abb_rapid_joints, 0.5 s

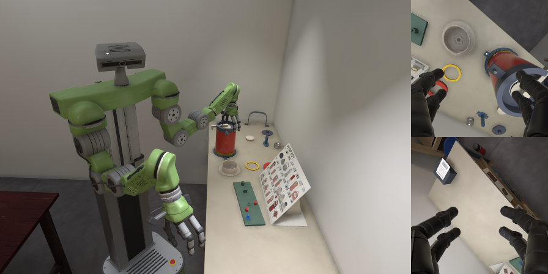R joints 3 22 83 30 123 145 -56, 640 -223 427, 40 -2 -91, -91 7 -40, 64, tips 19 -40 146, 18 40 146, -18 40 146, -18 -40 146. L joints 85 18 74 26 112 157 11, 124 711 286, 0 3 -100, -96 27 1, 110, tips 19 63 147, 18 -63 147, -18 -63 147, -18 63 147. Torso joints 717. Base. Camera 1015 -594 1086, -56 66 -49, 75 66 2
T_ROB_R: MoveAbsJ [2.9,22.1,83.2,29.9,122.9,144.6,-56.1], vmax, fine, tool0;
T_ROB_R: g_MoveTo 64.0;
T_ROB_R: Set_thumb [19.0,-39.8,146.5];
T_ROB_R: Set_index [18.4,40.2,146.2];
T_ROB_R: Set_middle [-18.4,39.8,146.2];
T_ROB_R: Set_ring [-18.4,-40.1,146.2];
T_ROB_L: MoveAbsJ [85.3,18.1,74.4,25.5,112.4,156.7,11.2], vmax, fine, tool0;
T_ROB_L: g_MoveTo 110.3;
T_ROB_L: Set_thumb [18.7,63.4,146.8];
T_ROB_L: Set_index [18.4,-62.9,147.0];
T_ROB_L: Set_middle [-18.4,-62.9,147.2];
T_ROB_L: Set_ring [-18.4,63.0,147.3];
Set_torso [717.1];
Set_base [0.0,0.0,0.0];

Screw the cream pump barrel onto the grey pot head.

T_ROB_R: MoveAbsJ [2.8,22.2,83.4,29.7,122.7,144.8,-56.2], vmax, fine, tool0;
T_ROB_R: g_MoveTo 64.2;
T_ROB_R: Set_thumb [19.0,-40.0,146.5];
T_ROB_R: Set_index [18.4,39.9,146.2];
T_ROB_R: Set_middle [-18.4,40.0,146.2];
T_ROB_R: Set_ring [-18.4,-41.2,146.2];
T_ROB_L: MoveAbsJ [77.4,-0.6,80.6,33.8,118.2,150.3,48.7], vmax, fine, tool0;
T_ROB_L: g_MoveTo 114.5;
T_ROB_L: Set_thumb [18.6,65.3,146.6];
T_ROB_L: Set_index [18.4,-65.5,146.7];
T_ROB_L: Set_middle [-18.4,-65.4,147.0];
T_ROB_L: Set_ring [-18.4,65.5,147.0];
Set_torso [716.2];
Set_base [0.0,-0.1,0.0];
